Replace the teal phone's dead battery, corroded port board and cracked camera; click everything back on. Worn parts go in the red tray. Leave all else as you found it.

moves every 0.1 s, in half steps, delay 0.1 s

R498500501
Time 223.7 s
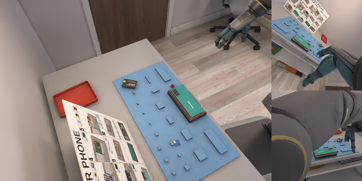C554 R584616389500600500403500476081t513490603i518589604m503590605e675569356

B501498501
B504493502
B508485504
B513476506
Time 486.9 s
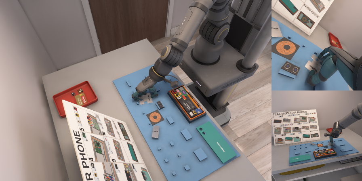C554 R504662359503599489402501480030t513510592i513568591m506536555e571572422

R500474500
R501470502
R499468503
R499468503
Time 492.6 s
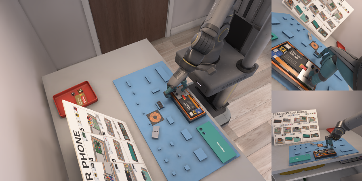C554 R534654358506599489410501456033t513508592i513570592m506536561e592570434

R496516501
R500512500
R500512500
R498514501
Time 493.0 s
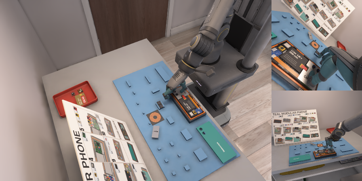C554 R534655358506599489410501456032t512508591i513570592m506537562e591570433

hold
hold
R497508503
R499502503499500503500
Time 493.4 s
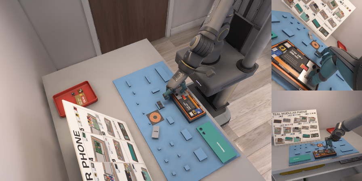C554 R534655358507599489410501456032t512508591i513570592m506537562e591570433

R499494503t501499501
R499488503
R498488501
R498490501
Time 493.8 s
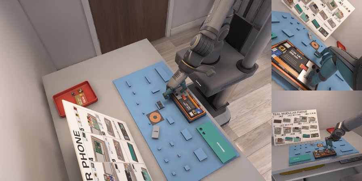C554 R534654358506599489410500456033t513508592i513570592m506537562e592570434

hold
hold
hold
hold
R493482492498486501500i500501501
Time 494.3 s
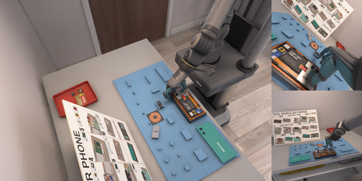C554 R534654358505599489410500456033t513508592i513570592m506537562e592570434

R487464481494472502500
R475458464490460501500
R469466452488456502500
R461480442487456500500
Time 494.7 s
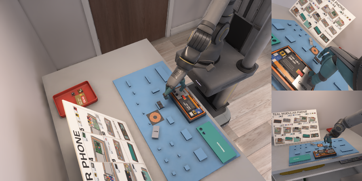C554 R531648353507599486420497441034t513508592i513571593m506537562e589570435

R458488438488456502500
R455492437486456503500
R455494437485456501500
R456496435485454501500
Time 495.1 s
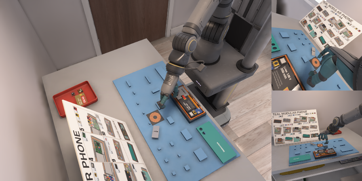C554 R525647343511598482436493423034t513508592i513571593m506537562e580570428

R456498435485454499500
R458500434485454499500
R456504435484454497500
R459512436486454496500
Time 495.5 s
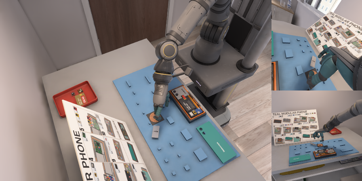C554 R518647332517596478458487410034t513508592i513571593m506537562e570574416

R461520442488456496500
R470532455490464495500
R480538473492474496500
R490532489495484498500e473526476
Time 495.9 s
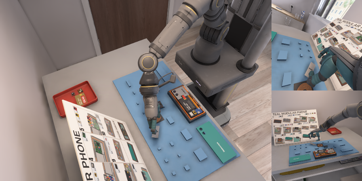C554 R513651323524594478478483404034t513508592i513571593m506537562e558582407

hold
R500506500497498499500
hold
hold
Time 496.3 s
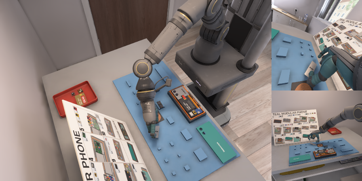C554 R513653323526594477481482403034t513508592i513571593m506537562e557583405

hold
R498498501
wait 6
R501498502
hold
hold
hold
R501512502499500504500
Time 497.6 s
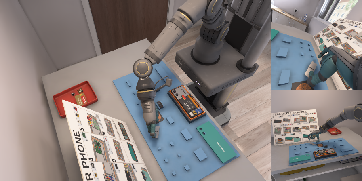C554 R513653323526594477481482404034t513508592i513571593m506537562e557583406

R501524504500500506500
R503530501
R502530499
R501524497
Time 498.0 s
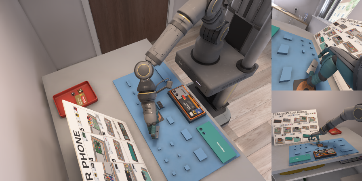C554 R513658323523594477482481404034t513508592i513571593m506537562e557584405

R501518497
R501512497
hold
R500504500
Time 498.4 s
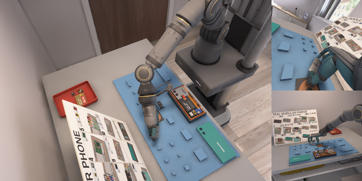C554 R514660322523594477482481404034t513508592i513571593m506537562e556584404

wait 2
Rt500503499i500497498
Rt500505499i500495498
Rt500505499
Rt499499500i500501500
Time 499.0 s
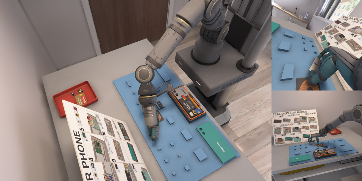C554 R514660322523595477482481404030t514510591i513568592m506537562e556584404

Rt499502500i500498500m500500499
Rt499503500i500497500m500500497
Rt500503500i500496499
Rt500504499m500500497
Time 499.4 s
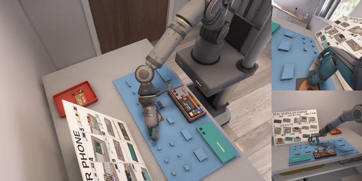C554 R514660322523594477482481404029t513510591i513568591m506537559e556584404

Rm500500497
Rt500506499i500495499
Ri501495499m500500497
hold
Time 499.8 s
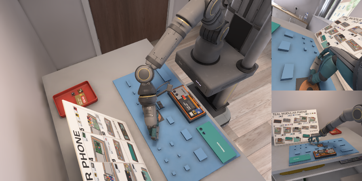C554 R514660322523594477482481404024t513514591i514564590m506537556e556584404

Rt500503499i500498500
Rt501501500
R499498503t500497501i499503502m500500503
Rt500492502i499508503m500500505
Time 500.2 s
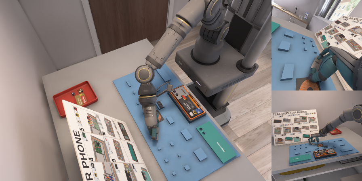C554 R514660322523594477482481404021t513516590i514563591m506537556e556584404

R499494504t499491503i499509503m500499506
R499492503m500500505
R498488501
R497490499t500499500
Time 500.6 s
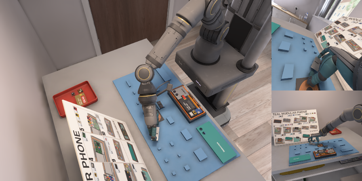C554 R514659322523594477482481404034t513507593i513571594m506536562e556584405

hold
hold
hold
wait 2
R498498494513500506500
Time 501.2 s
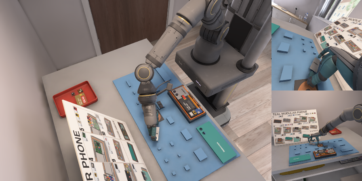C554 R513659322523594477482481404034t513507593i513571594m506536563e556584405

R499496490525500512500
R499496485536500517500
R497498486536502519500
R497502491526502514500
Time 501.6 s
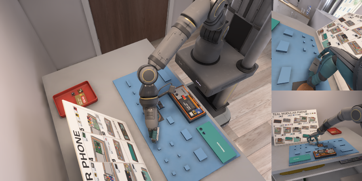C554 R513659321516598493483495402034t513507593i513571594m506537563e559585401

R499504496
R498506501
R499508503
hold
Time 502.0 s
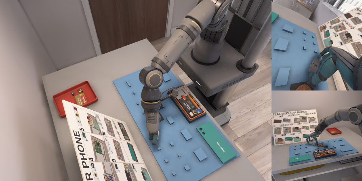C554 R513660320512599498482501402034t513507593i513571594m506537563e561585399

R498506501
hold
hold
hold
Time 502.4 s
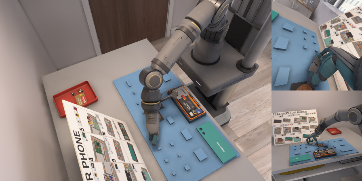C554 R513661320512599498482501402034t513507593i513571594m506537563e560586399

R501498502
hold
hold
hold
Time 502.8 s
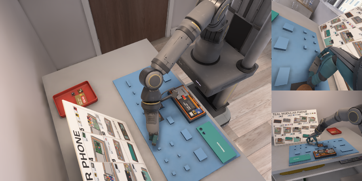C554 R513660320512599498482501402034t513507593i513571594m506537563e560586399

Rt500498502i500502502
R501498502
R501498502500498500500t500499501i500501501
hold
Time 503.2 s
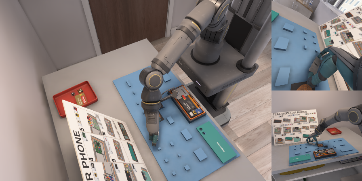C554 R513660320512599498482501402037t513505595i513573596m506537563e561585399

R499498503
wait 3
R499498503
hold
hold
Rt500504496i500495496
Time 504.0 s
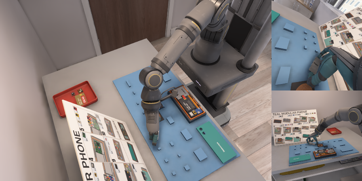C554 R513660321512599499483501401036t513506595i513573596m506537563e560585399

Rt500505496
Ri500496497
Rt501505499i501497499
Rt500501500i501500500
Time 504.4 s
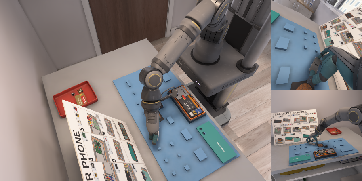C554 R513660321512599499483501401030t513510591i513568592m506537563e560585399

Rt500503500i500497500m500500498
Rm500500497
Rt500505499i500495499
Rm500500497
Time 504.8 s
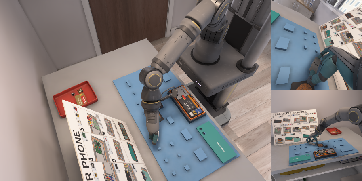C554 R513660321512599499483501401029t513510591i513568592m506537560e560585399

Rm500500497
hold
Rm500500497
hold
R501496502
R501494502m500501498
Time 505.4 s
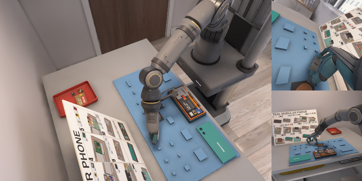C554 R513660321512599499483501401029t513511591i513569592m506537556e561585399

R501488502
R498482501
R498474501
R498468501
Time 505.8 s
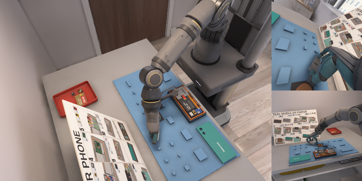C554 R513658321512599499483501401030t513511591i513569592m506538554e561585400

R499466503
R499466503
hold
R500486500
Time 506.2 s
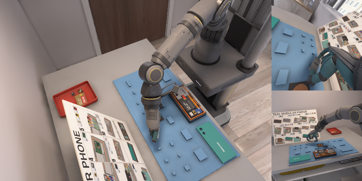C554 R513653321512599499483501401030t513511591i513569592m506538554e562584401

hold
hold
hold
R508478506500510500500
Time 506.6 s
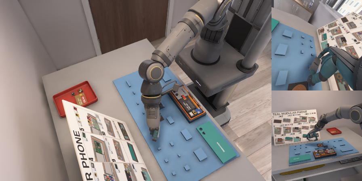C554 R513652321512599499483501401030t513511591i513569592m506538554e562584401

R518460511500520500500
R539454521501532502500
R554464528501540502500
R567478534501546502500
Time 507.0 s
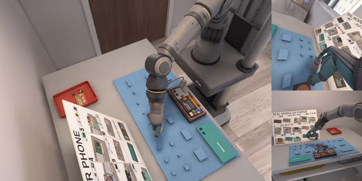C554 R518646323511599497469501405030t513511591i513569592m506538554e569578406

R572488537503548501500
R574494538502548499500
R576498537502548499500
R576502537502548499500
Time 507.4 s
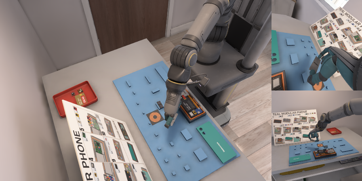C554 R532645330510599495441501419030t513511591i513569592m506538554e579572416

R576504537503548501500
R574508536503548501500
R574510536501550502500
R567518534501550502500
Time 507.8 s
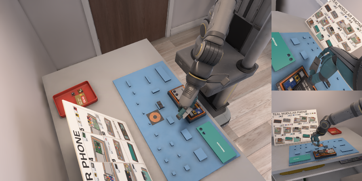C554 R543646335508599494424502435030t513511591i513569592m506538554e582570426

R559526530501546502500
R541536522501536502500
R523538511500524500500
R508530506
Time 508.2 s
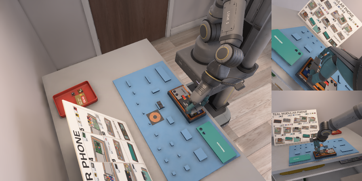C554 R551651339505600492412501453030t513511591i513569592m506538554e583570427

hold
Rt498504499i501494499
hold
hold
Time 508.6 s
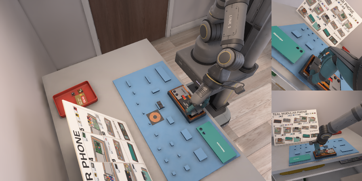C554 R551653339506600492411502455029t512511591i513569592m506538554e583570426

hold
hold
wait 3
R498504501495506498500
R498508501492508496500
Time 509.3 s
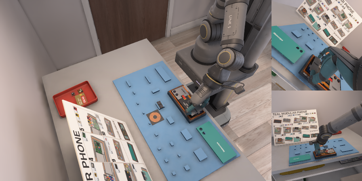C554 R551654339506600492410502456029t512511591i513569592m506538554e583570426

R498510501492508496500
R498508501
hold
R498504501
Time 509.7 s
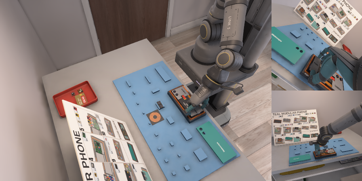C554 R551655339507599488409502459029t512511591i513569592m506538554e584570425

hold
hold
hold
Rt501503499i501495499
